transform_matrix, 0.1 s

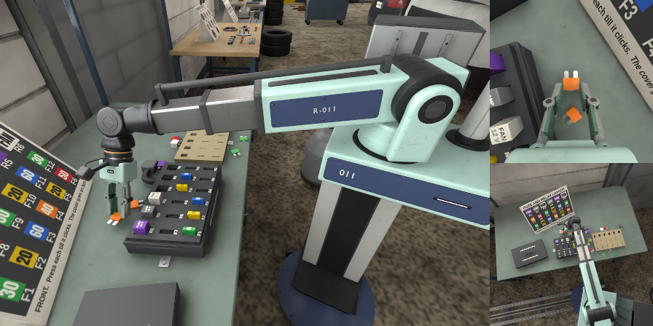R 401 -572 41, 42 9 -90, 16 -99 -3, 28. Base. Camera 646 -88 537, -71 -35 -62, -44 90 0
matrix: 0.892 0.157 0.425 0.401 0.129 -0.987 0.094 -0.572 0.434 -0.029 -0.900 0.041; gripper: 0.028
base: 0.000 0.000 0.000

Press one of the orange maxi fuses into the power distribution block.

matrix: 0.853 -0.182 0.489 0.399 -0.288 -0.946 0.150 -0.549 0.435 -0.269 -0.859 0.092; gripper: 0.025
